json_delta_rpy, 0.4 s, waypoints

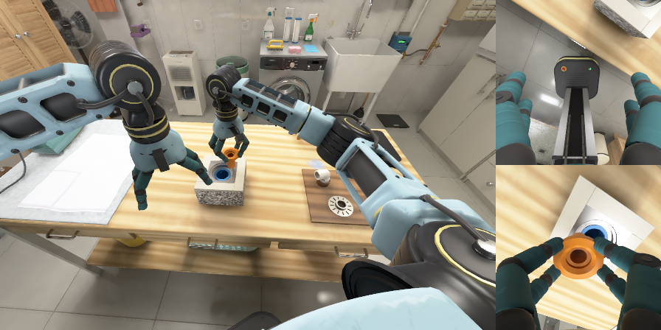R 549 -192 179, -1 0 -100, 0 100 0, 29, tips 19 -22 130, 19 23 130, -19 29 131, -19 -29 131. L 412 -13 276, 0 0 -100, 0 -100 0, 112, tips 19 66 131, 19 -66 131, -19 -66 131, -19 66 131. Base. Camera 127 -37 591, 61 -32 -72, -46 -89 0

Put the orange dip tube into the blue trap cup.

{"right": {"position": {"x": 15.8, "y": 31.0, "z": -11.6}, "rotation": {"roll": 0.2, "pitch": -0.6, "yaw": 0.1}, "grip": 0.13, "thumb": {"thumb_x": -0.7, "thumb_y": 8.5, "thumb_z": -2.4}, "index": {"index_x": 1.0, "index_y": -15.6, "index_z": -5.0}, "middle": {"middle_x": 1.0, "middle_y": -24.0, "middle_z": -7.0}, "ring": {"ring_x": 0.0, "ring_y": 23.6, "ring_z": -6.8}}, "left": {"position": {"x": -0.2, "y": 0.2, "z": 0.1}}, "base": {"forward": 0.1, "left": 0.0, "turn_left": 0.0}}
